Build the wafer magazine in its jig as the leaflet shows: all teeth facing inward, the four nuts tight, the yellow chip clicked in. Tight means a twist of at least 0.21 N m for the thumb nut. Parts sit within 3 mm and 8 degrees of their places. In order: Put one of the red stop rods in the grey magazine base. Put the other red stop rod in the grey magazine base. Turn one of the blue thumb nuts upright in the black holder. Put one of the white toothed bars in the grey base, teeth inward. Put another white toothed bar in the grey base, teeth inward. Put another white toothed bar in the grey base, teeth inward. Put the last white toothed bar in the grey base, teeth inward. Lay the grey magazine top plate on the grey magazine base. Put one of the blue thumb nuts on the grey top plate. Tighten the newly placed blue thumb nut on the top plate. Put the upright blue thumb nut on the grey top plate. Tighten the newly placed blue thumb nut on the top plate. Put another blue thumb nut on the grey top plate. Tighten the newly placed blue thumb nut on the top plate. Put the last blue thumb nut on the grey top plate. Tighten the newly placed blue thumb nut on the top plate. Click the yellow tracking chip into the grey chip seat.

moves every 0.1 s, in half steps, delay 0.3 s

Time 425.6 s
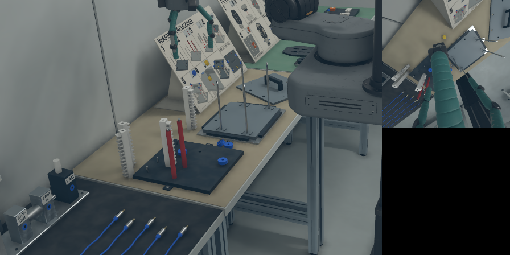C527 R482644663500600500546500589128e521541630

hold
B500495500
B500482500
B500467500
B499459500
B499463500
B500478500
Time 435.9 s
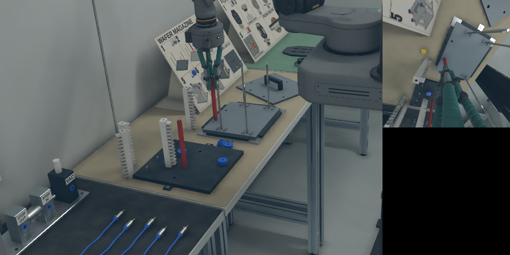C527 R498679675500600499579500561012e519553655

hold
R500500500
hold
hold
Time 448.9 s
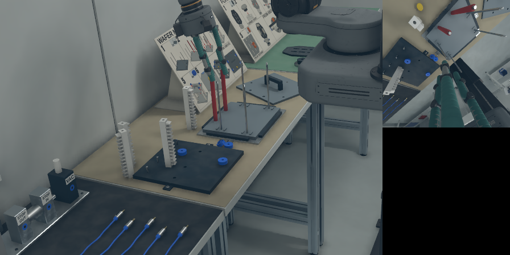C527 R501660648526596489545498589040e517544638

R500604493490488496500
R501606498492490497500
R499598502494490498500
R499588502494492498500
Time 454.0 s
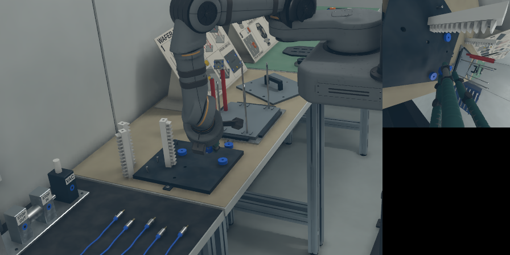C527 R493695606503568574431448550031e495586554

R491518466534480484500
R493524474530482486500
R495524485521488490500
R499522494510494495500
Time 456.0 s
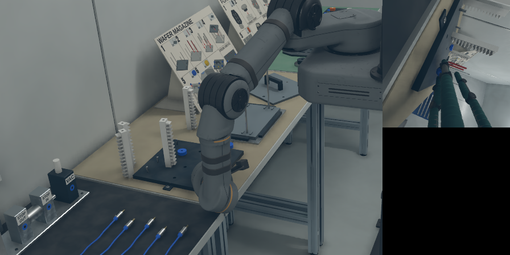C527 R489704594488529595412452504046e505625531

R500496507457502494500
R500498507457502494500
R500500507455502493500
R498502506455502493500
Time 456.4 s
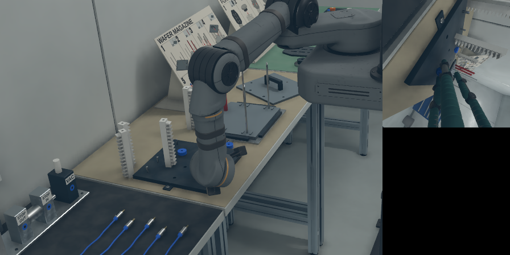C527 R489704595489550586411456514046e501608535

R497504508455502493500
R499504509455500493500
R500504507457500494500
R498506506457502494500
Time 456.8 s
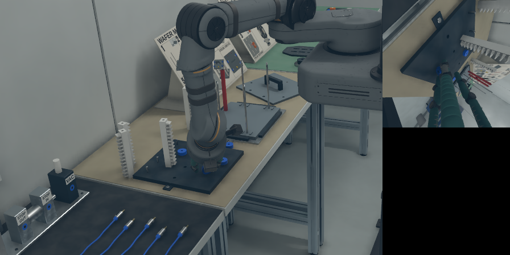C527 R489704596492576565410467527046e497589550

R498508506454502494500
R498508506454500494500
R498508506455500493500
R497510505458500495500
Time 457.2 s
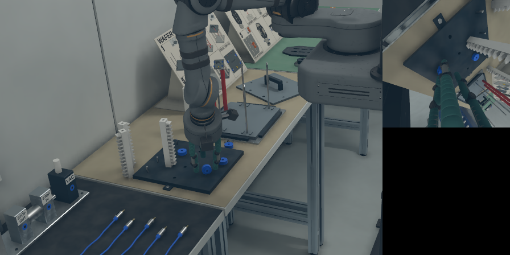C527 R489704597496593537409481536046e496577573

R495510504464500496500
R496506502473500497500
R496504502484500499500
R497502501491500499500
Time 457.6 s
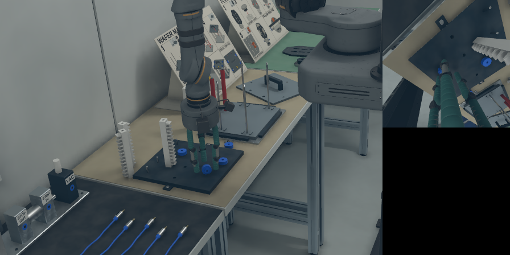C527 R489706598500600505408498540046e497574597

hold
R498500499500500500500
hold
hold
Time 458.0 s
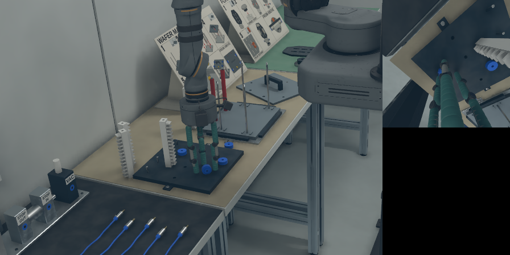C527 R489707599501600491408505540046e497575607

R501502503500498500500
R502502501500496500493
R501500498500494500500
R502500497502494501489
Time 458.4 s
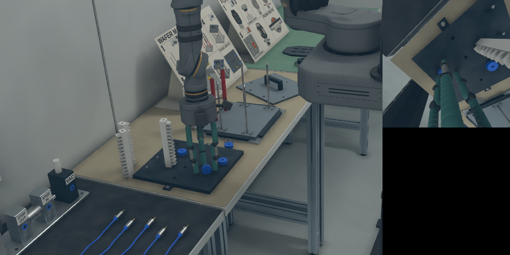C527 R489707598501600491408505540046e496575607

R502500497
hold
R498500499
R498500499500500500494
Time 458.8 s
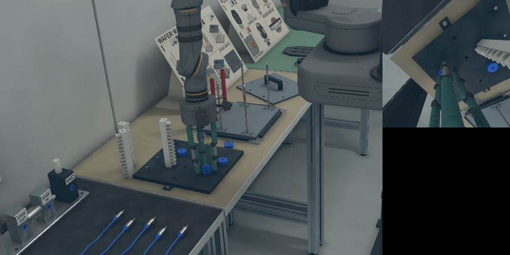C527 R489707598501600492407504536035e497575607

hold
hold
hold
R500500500500500500496
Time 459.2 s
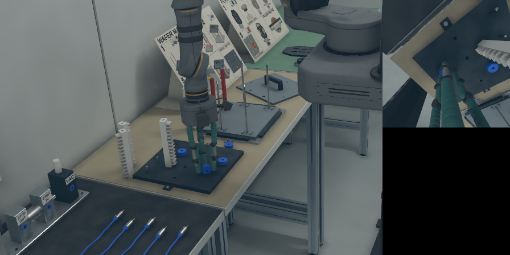C527 R489707598501600492407504536032e497575606

hold
hold
R501494498503500499500
R501490498504500500500
